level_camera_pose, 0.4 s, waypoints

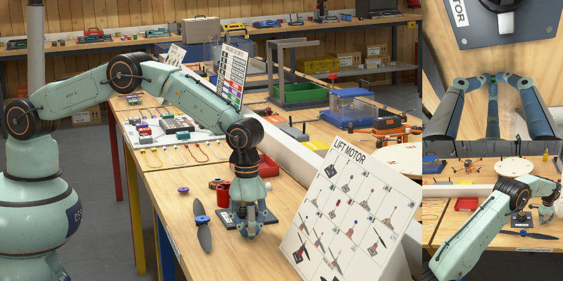R 55 647 1588, -1 100 0, 91 1 -41, 11, tips 0 -13 147, 13 7 147, -11 7 147. Base. Camera 662, -2 25 97, 100 6 0
R514662647499600500591501459011t500500500i500500500m500500500 B500500500

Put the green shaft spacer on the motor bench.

R514662647499600500591501459033t500487500i510506500m489505500
